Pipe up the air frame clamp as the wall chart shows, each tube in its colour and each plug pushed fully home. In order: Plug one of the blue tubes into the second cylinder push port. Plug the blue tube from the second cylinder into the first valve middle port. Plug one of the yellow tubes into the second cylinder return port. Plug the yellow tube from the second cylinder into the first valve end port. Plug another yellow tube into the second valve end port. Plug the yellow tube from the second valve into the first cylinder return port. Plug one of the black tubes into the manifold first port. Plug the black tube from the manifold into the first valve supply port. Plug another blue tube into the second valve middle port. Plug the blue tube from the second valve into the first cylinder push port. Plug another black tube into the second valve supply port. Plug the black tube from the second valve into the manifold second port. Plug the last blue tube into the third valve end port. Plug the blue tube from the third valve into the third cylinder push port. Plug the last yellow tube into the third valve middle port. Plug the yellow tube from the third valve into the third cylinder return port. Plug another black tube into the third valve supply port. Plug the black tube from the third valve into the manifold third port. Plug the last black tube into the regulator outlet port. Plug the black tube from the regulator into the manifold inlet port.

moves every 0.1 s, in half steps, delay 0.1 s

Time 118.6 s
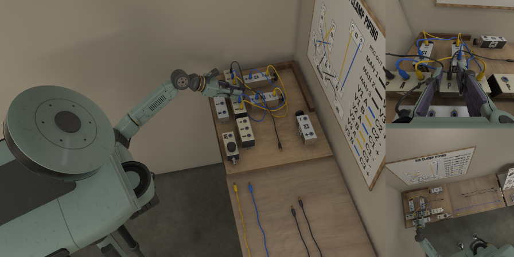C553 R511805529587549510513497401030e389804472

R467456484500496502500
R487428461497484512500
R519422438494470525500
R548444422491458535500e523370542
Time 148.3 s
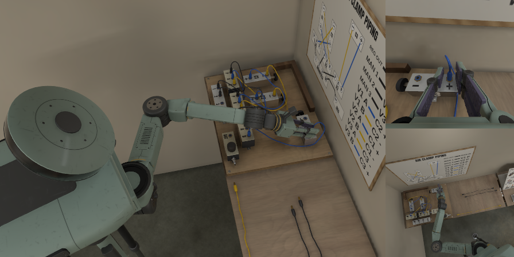C553 R578806474587549510513496401029e436778486

R492494499
R472480496500500498500
R451458490498504502500
R434432481499516510500
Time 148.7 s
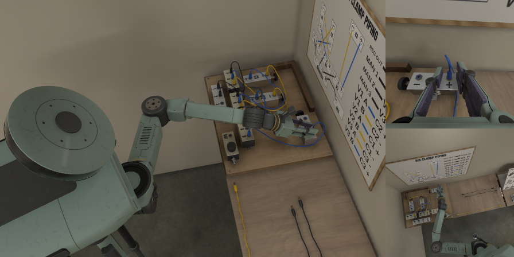C553 R576804474587548510513496401030e434777486

R424422470499528520500e440400498
R416436454502542530500e452436496
R413460440503554538500e474470496
R415484434507562542500e498480496
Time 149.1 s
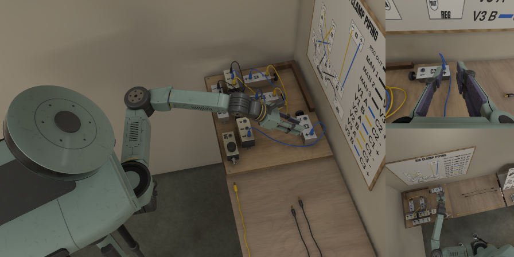C553 R558790467579561492492498400030e421762486

R415492434511566543500e514474497
R417500434517566543500e530474498
R419502436521566541500e536464495
R419506434525566538500e540458493
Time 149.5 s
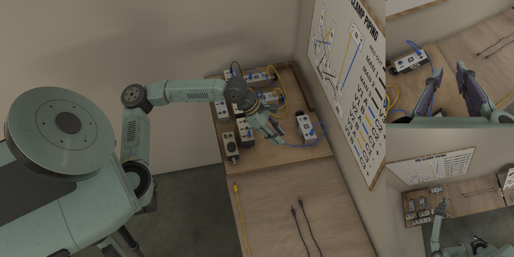C553 R543789455553580473456499410030e423758486

R419508436529564534500
R417516434534564532500
R415530434538564527500
R413550432540564523500
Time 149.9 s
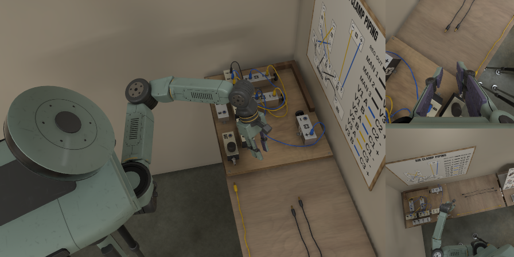C553 R526791442520595475421500439030e429750484

R417568438538560519500
R428582445533552514500
R447582462527540508500
R468568476514522505500
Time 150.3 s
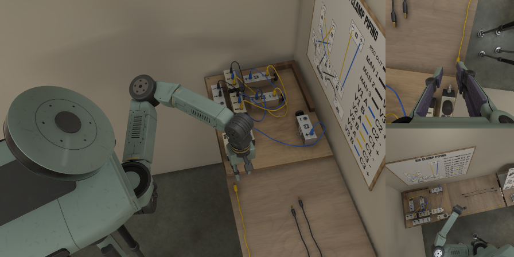C553 R509804429501600498403500476030e434744482

R481550485506510502500
R491526493
R496508498
hold
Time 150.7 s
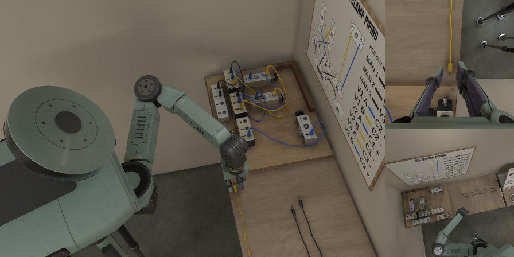C553 R504815426500600505401500487030e437746482

hold
R500524496500500502489
R499546492
R499552492
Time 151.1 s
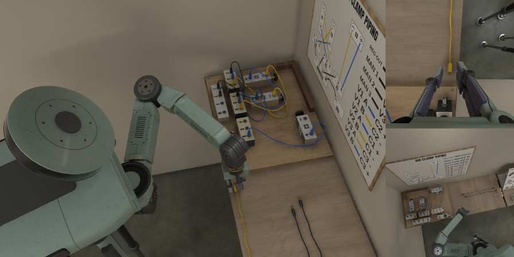C553 R504816426499600505401500487030e438746482

R500540498
R500522500
hold
hold
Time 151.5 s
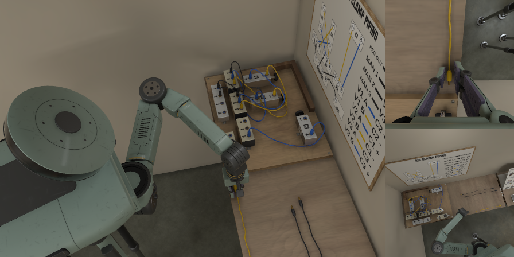C553 R504825425499600505401499487019e440750483

hold
R500500500500498500481
hold
hold
hold
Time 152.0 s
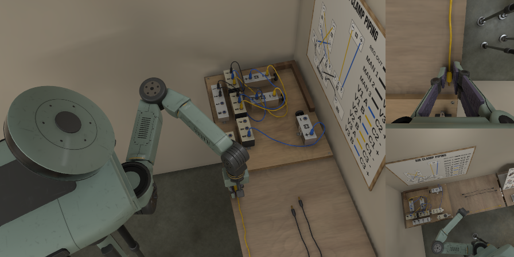C553 R504825425499600505401499486011e440750483

hold
hold
R500486502
R502462504
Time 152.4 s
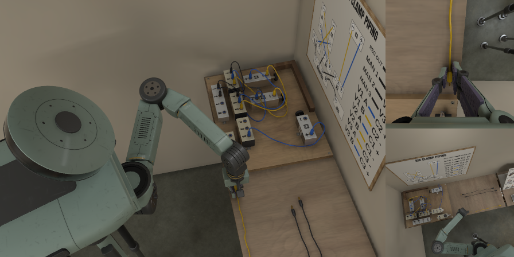C553 R504825425499600505401499486011e440750483

R507430520492490499500
R515404539478472496500
R518392559465454491500
R521398567459444487500
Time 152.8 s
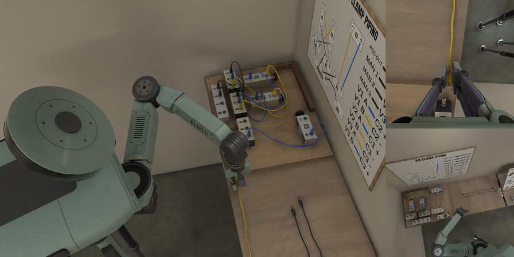C553 R506809430501600495404500473011e428748483

R521410571456440481500
R522424575458440477500
R522434583462438471500
R522446587464438469500
